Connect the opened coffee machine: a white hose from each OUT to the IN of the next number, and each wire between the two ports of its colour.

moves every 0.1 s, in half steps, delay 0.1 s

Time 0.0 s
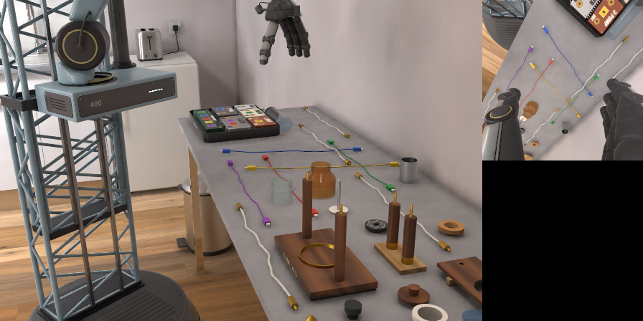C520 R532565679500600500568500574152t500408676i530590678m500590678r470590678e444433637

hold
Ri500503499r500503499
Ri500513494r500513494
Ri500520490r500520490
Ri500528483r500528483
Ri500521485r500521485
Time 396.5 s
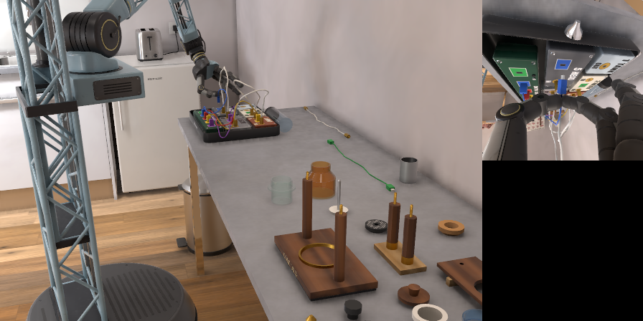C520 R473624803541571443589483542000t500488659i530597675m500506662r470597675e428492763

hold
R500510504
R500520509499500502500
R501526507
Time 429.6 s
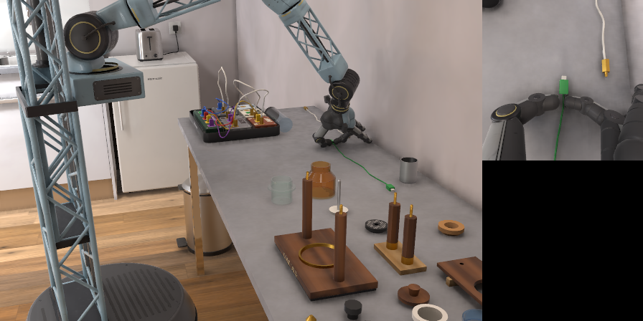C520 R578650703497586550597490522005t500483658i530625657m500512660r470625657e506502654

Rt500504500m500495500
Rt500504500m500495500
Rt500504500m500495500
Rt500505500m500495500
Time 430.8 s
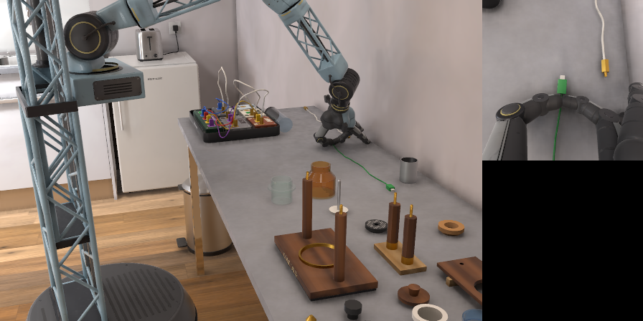C520 R578649703497586550597490522000t500488659i530618663m500506662r470618663e506502654

R500470500t500504497i500492506m500492495r500493505
R500460500i500492505r500498501
R500454500i500493505r500501499
R500460500
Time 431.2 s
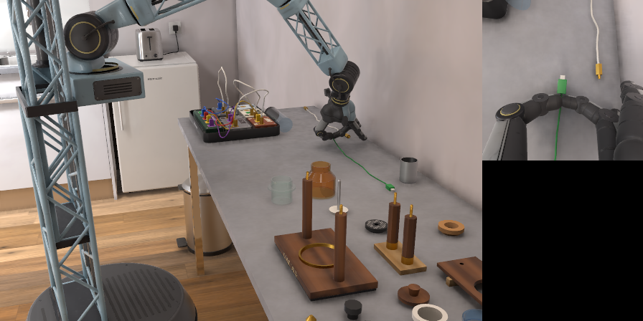C520 R578642703497586550597490522000t500488659i530608670m500506662r470605672e504497654

R500472500502498501500i500496502
R500486500i500501499
Ri500501499
Ri500498501
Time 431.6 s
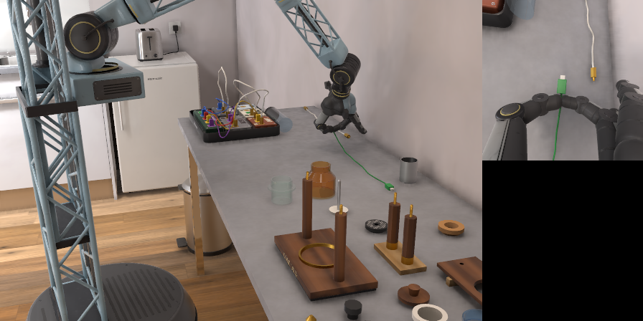C520 R578637703496586551597490523000t500488659i530605672m500506662r470605672e502493654

hold
hold
R493492514496502498500i500498501
R484484530490502497500i500498501
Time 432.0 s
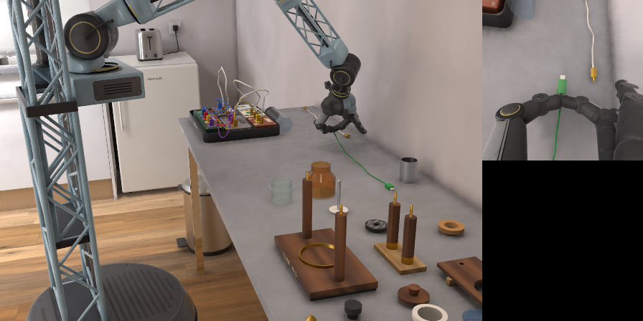C520 R578637703496586551597490523000t500488659i530602673m500506662r470605672e503493654

R472474553486504498500t500505497m500491495
R466468566481504498500i500498501
R459460582476506495500t500506497i500497501m500490494r500504497e456434592
R452454592472506493500t500507496m500489493e449434593
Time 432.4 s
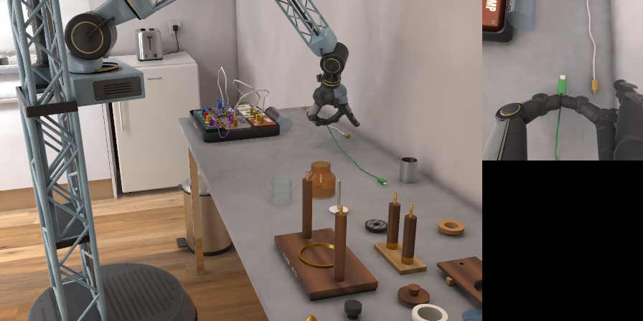C520 R572632714499591542597491521000t500488659i530600674m500506662r470604673e498485665

R448452599471506495500i500497501m500488492e445438598
R447454601470506497500t500508495i500496501m500487491r500505497e441448605
R447458601469506494500t500509495m500486491e437458609
R445460598468506493500i500498501e434468610
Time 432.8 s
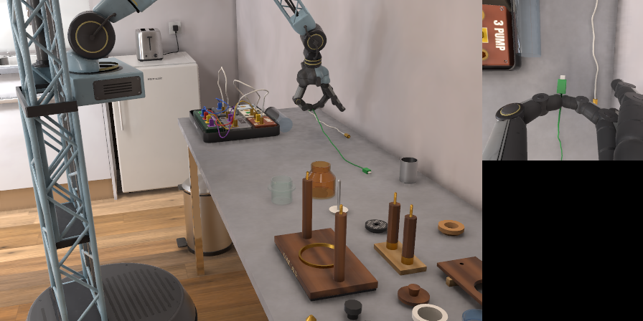C520 R562623733504597523598491518000t500488659i530595676m500506662r470604673e487472684

R445466591469506492500e435478609
R447476588469506492500e438488606
R445482587469504492500e439500604
R440484589465504490500e442510603
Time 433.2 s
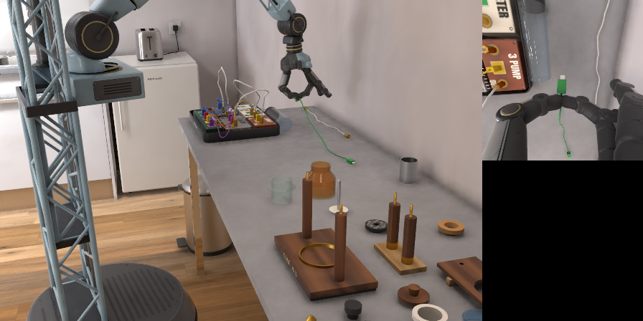C520 R551617751511599501598489516000t500488659i530595676m500506662r470608670e475467705

R435488593463506489500e446520598
R434488597462506486500e454534596
R432492596460508486500e461546590
R424498585460508486500e457556595
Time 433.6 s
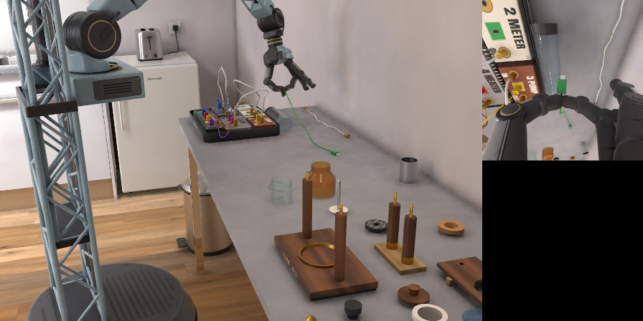C520 R538614770518596477598485515000t500488659i530594676m500506662r470608670e464470724

R415508570460510486500e442562603
R404524547460512486500e430564604
R400534528463512485500e430564595
R406540511467512486500e438562579
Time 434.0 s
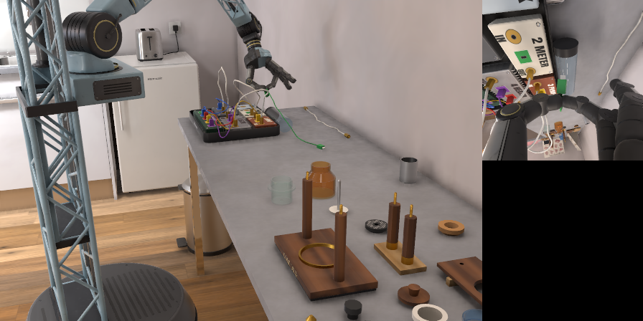C520 R521616782524584451597479512000t500488659i530594676m500506662r470608670e453481744

R419536503472510489500e450556563
R437528501478508490500e462546546
R455520501486506493500
R472514498490504497500
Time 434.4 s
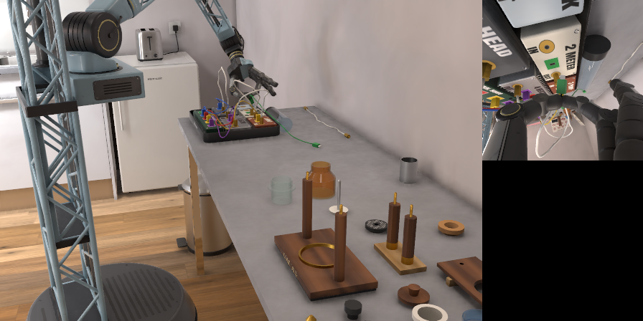C520 R506623783527571435596473510000t500488659i530594676m500506662r470608670e442492757

R486506498494504499500t500507495m500488492r500499500
Rt500505497i500499500m500491495
Ri500501500m500492495r500501499
R500500500i500502499r500497502
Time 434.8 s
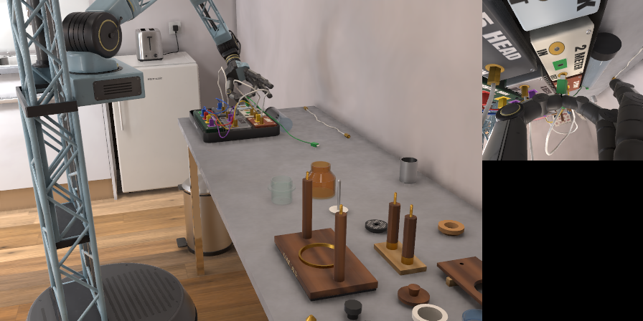C520 R503624783526569432596472509000t500488659i530594676m500506662r470607671e440495760

Ri500503499r500495503
R500500500500502500500r500497502
R499500502499512502500
R501504503500524504500r500499500
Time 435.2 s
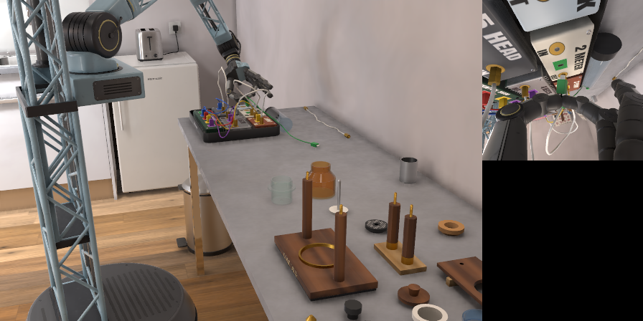C520 R503624783525569432596472508000t500488659i530597675m500506662r470604673e440496760

R501508503502538505500r500500499
R501510503501546507500m500491495r500499500
R501508503501548507500t500506496i500499500m500490493r500496502
R501510503501544507500i500498501m500488493r500494503
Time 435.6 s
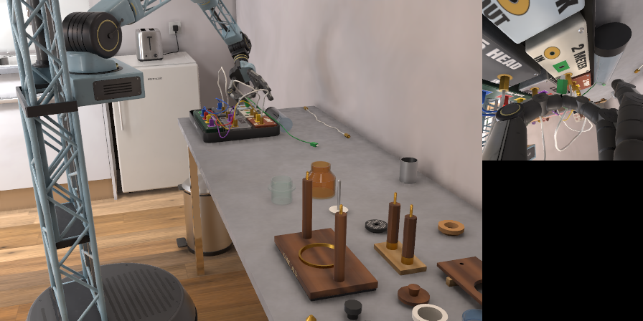C520 R502625784504570428595476481000t500488659i530597675m500506662r470603672e447503759

R499506502502532505500t500507495m500487492
R500504500503522504500t500508495m500486491r500496502
R500502500501514503500t500507496i500499500m500488493r500496501
Rt500504497i500499500m500492495r500497501
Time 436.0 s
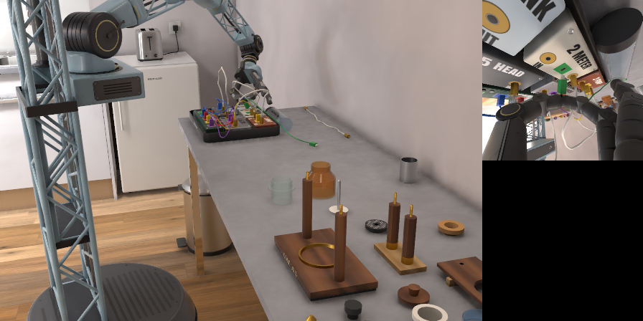C520 R502626784487570430590479461000t500488659i530595676m500506662r470597676e454510757

R500500500500502500500i500501500r500499500
Ri500502499r500502499
Rt500505497i500502499
Rr500502499
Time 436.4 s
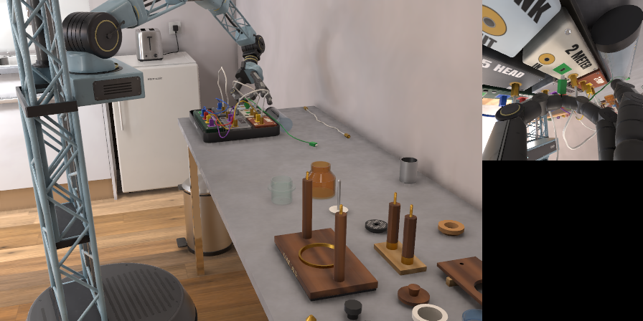C520 R502627784485570431589479460000t500488659i530596676m500506662r470595676e455511757

Rr500502499
hold
R500500500500498500500i500501500
R500500500500486500500
R501500498500472500500
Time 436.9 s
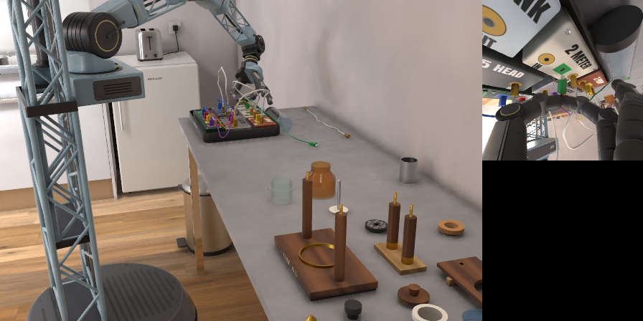C520 R502627784485570430589479460000t500488659i530597675m500506662r470597675e455511757

R504498497500456500500m500491495
R506498496500446500500t500506497i500498500m500490494r500499501
R506500496500438500500t500506496m500489493e455446507
R506500496501436498500t500507496i500498501m500488493r500498501
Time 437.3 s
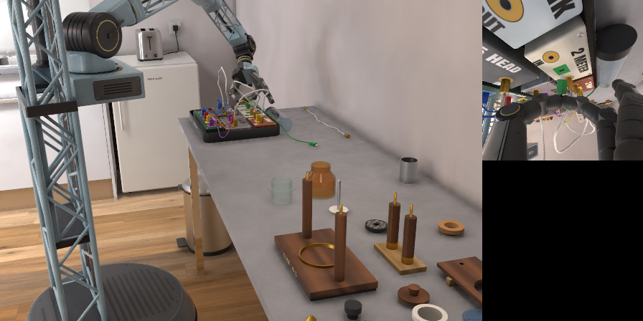C520 R503627784505570429597480486000t500488659i530597675m500506662r470597675e449505759

R504498495501436498500t500508495m500487492
R504498495500444500500m500486491
R503498495500458500500t500509495
R504500495501472498500i500499500r500499500
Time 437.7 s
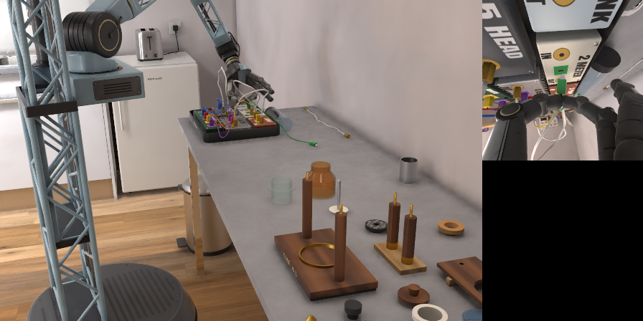C520 R505627783534570437594480528000t500488659i530596676m500506662r470595676e439494759

R502500496501484498500
R501500498500492500500t500507496i500499500m500488493
R501500498500496500500t500505497m500491495r500500501
Ri500501500m500492495r500501500
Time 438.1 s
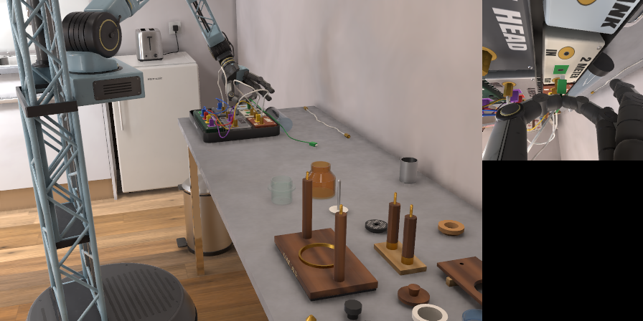C520 R506627783543570443589479541000t500488659i530594676m500506662r470594676e436490759

Ri500502499r500502499
Ri500502499
Ri500502499r500502499
hold
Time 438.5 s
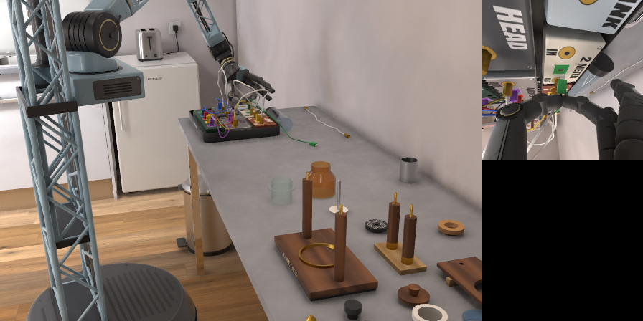C520 R506627783543570443588479542000t500488659i530596676m500506662r470596676e436489759

R499502502
R495508506r500501500
R492512507
R495512502
R500508496
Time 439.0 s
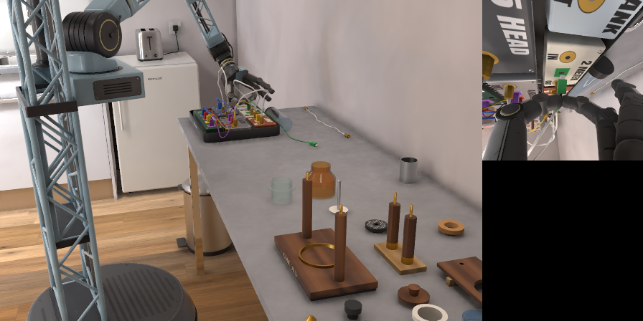C520 R505628784543570443589479542000t500488659i530597675m500506662r470598675e436491760

R504506491
R505504494
R504504497
hold
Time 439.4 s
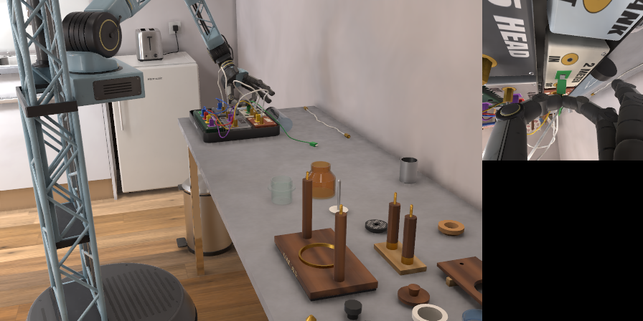C520 R505630782543570443589479542000t500488659i530597675m500506662r470598675e436491760

R500502500
R499502502m500491495r500499500
R499502502502500501500t500506497i500499500m500490494r500498501
R500500504t500507496i500499501m500488493
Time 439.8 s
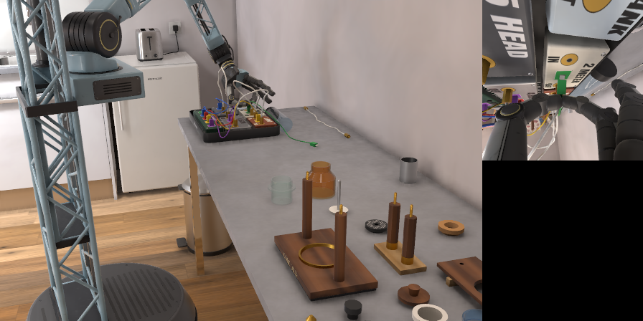C520 R505630782543570443589479542000t500488659i530597675m500506662r470598675e436492760

R501498507504500502500i500499501m500487492r500498501
R502498510505498503500t500508495i500499501m500486491
R501498512507498503500
R500500509507498503500i500499500
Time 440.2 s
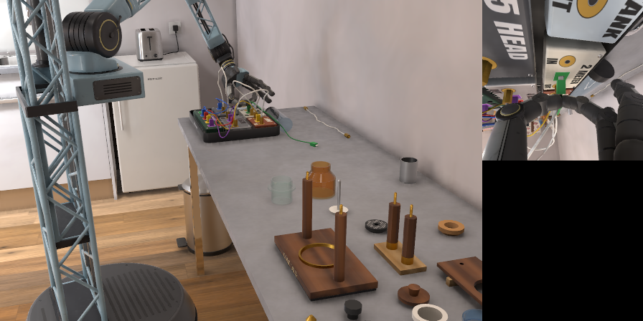C520 R505630784542572445589479541000t500488659i530596676m500506662r470596676e436491759

R502500510505498503500
R502500510505498503500e511494490
R502502510505500503500r500499500
R503502508505500503500
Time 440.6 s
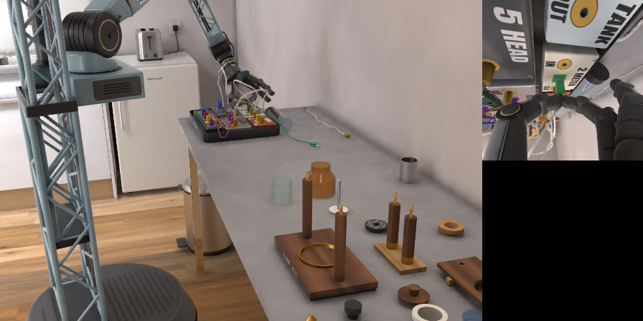C520 R505629786542575449588479542000t500488659i530595676m500506662r470595676e438489758

hold
hold
hold
Rm500487492
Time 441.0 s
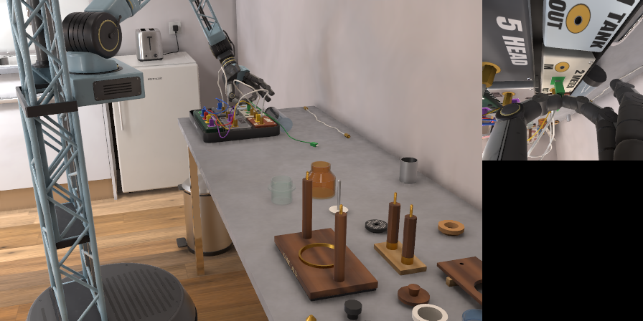C520 R505629788541577451589479542000t500488659i530595676m500506662r470594676e439488757

R502506496t500506497i500499500m500489494
R503510493t500505497m500491495
R503512490
R502514492t500504498i500503499m500492496r500502499
R503518495i500505498r500505498
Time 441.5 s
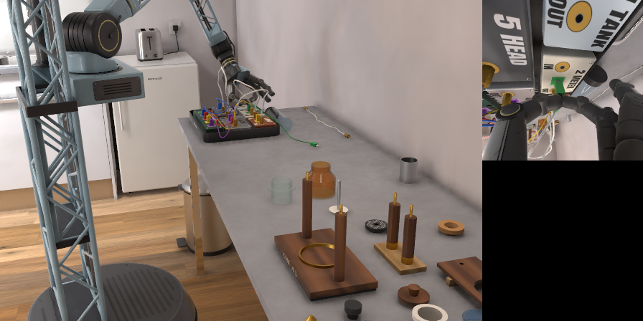C520 R506630787541577451589479542000t500488658i530594676m500506661r470594676e439488757

R503518495i500507497m500493496r500507497
R503520495i500507497m500493497r500507497
R503518495i500507497r500506497
R502520496t500503499i500506497r500506497
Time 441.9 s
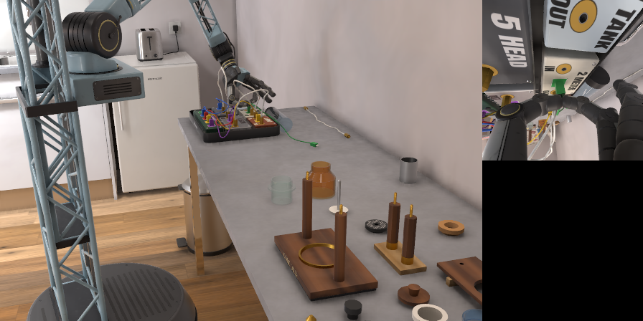C520 R506632786541577451589479542000t500488658i530601674m500507661r470601674e439489757

R504524495500500500500i500504497r500505497
R504528495i500503498
R503532495i500503498m500493498r500503498
R503534495
